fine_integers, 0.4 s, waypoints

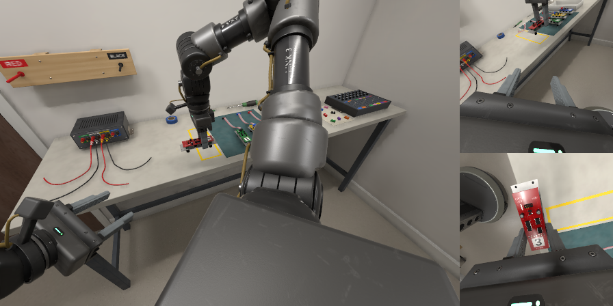R 356 -519 115, -1 0 -100, 68 -73 0, 39. L 394 -191 149, 5 -90 -44, -90 15 -41, 62. Camera 81 -80 485, 28 -72 -64, -93 -36 0
35616,-51925,11489,-29216,-11487,110,3891,39386,-19064,14940,12483,-19204,12409,6202

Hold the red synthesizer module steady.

37584,-46128,12106,-25385,-18417,65,2893,36920,-23428,13516,14640,-13636,14687,6202
